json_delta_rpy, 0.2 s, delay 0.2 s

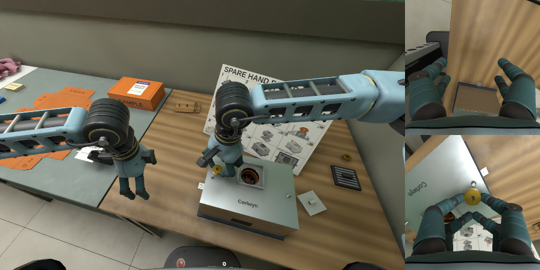R 357 -54 978, 0 0 -100, 70 72 0, 22, tips 18 -19 131, 19 20 130, -19 6 126, -19 -6 126. L 322 170 967, 0 0 -100, 100 0 0, 87, tips 19 52 132, 19 -52 131, -19 -51 131, -19 52 131. Base. Camera 130 1 1393, 63 0 -77, 1 -100 0

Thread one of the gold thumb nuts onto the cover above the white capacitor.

{"right": {"position": {"x": -3.0, "y": 4.0, "z": -2.1}, "grip": 0.07}}
